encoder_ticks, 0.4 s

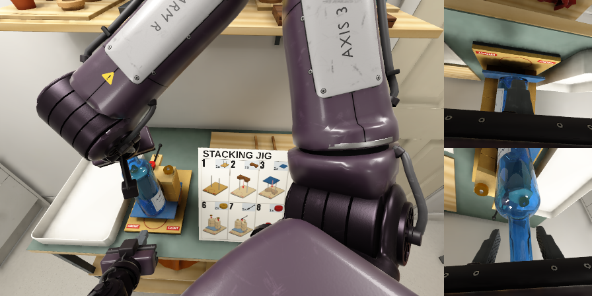R joints 150 19 -136 127 -60 0 26, 492 -168 1148, 56 -23 -80, 38 93 0, 56. L joints 73 30 -122 118 11 -49 -99, 412 -82 937, 59 -57 -57, 69 72 0, 0. Torso joints 800. Base. Head -49 46. Camera 106 -61 1513, 45 -52 -72, -75 -66 0
3749,2270,501,3495,1364,2047,2341,56,2878,2387,665,3393,2176,1496,916,0,800,0,0,2048,1491,2571

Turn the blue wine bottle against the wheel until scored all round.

3603,2397,595,3260,1262,2393,2176,56,2863,2330,730,3319,2085,1508,977,0,800,0,0,2048,1491,2571
